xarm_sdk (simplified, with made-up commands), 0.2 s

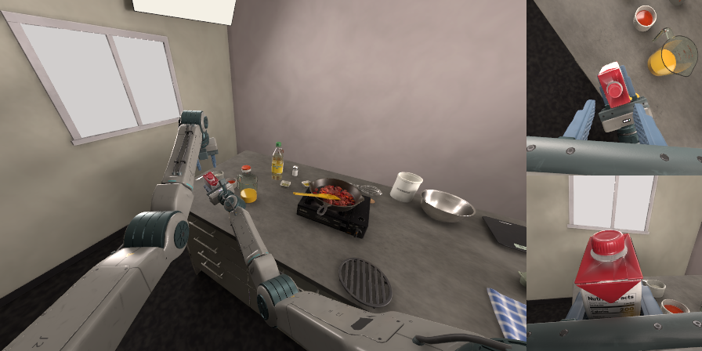R 899 -13 198, 92 39 -1, 39 -90 19, 45. L 835 -11 333, 34 -6 -94, -1 -100 6, 50. Camera 143 -29 670, 82 -27 -51, -31 -95 0
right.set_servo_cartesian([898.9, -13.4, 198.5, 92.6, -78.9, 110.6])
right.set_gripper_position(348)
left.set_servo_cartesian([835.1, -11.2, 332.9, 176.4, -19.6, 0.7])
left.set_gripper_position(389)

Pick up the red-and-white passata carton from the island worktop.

right.set_servo_cartesian([897.9, -12.8, 201.2, 92.2, -78.9, 111.0])
right.set_gripper_position(303)
left.set_servo_cartesian([833.7, -11.1, 333.9, 176.4, -19.6, 0.8])
left.set_gripper_position(393)
